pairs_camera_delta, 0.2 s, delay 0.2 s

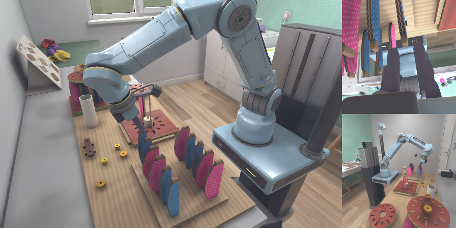R -91 36 613, 35 68 64, -45 -47 76, 17. Base. Camera 540, 0 -85 -53

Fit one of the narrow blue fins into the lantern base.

position x=-1 y=+4 z=+4 rotation rx=-0.4 ry=-0.1 rz=-0.1
